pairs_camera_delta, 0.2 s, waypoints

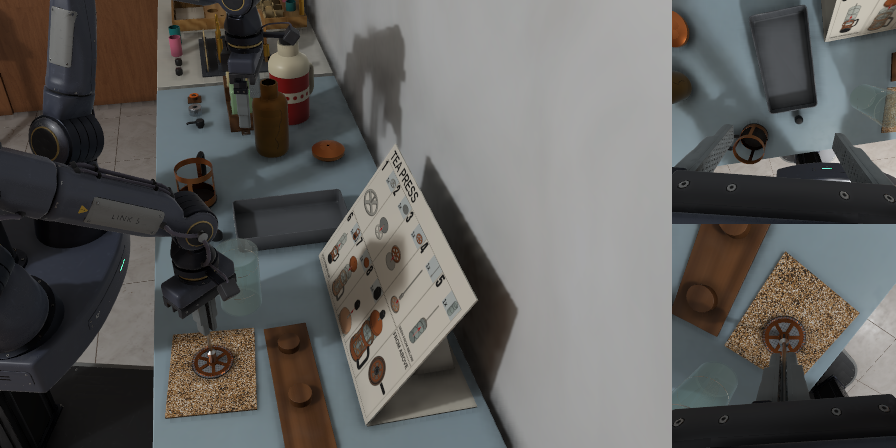R -216 168 1072, -1 78 63, -66 47 -59, 5. L -168 -231 1252, -1 78 63, -6 63 -78, 110. Base. Camera 912, 1 -78 -63

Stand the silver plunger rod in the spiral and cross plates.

R: position x=-2 y=+2 z=+4 rotation rx=+0.3 ry=+20.4 rz=+17.0 grip=-5 | L: position x=+0 y=+0 z=+0 rotation rx=+0.0 ry=+0.1 rz=-0.1 | base forward=+0 left=+0 turn_left=+0.0
